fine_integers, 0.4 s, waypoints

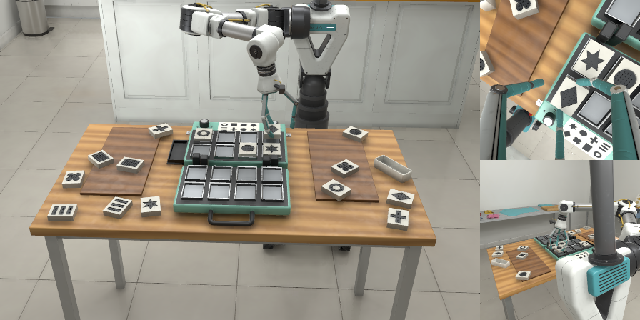R 617 -174 89, 0 21 -98, 1 -98 -21, 79, tips 0 -45 199, 40 23 199, -40 22 199. Base. Camera 2240 -231 976, -85 -4 -53, -5 100 0
61665,-17396,8879,-29273,-104,-69,7879,0,-4502,19939,4050,2292,19906,-3995,2247,19917,0,0,0

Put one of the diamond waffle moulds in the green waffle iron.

61515,-17585,6776,-29280,-102,-56,6386,0,-4524,19941,2850,2098,19807,-2897,2149,19818,6,-4,1
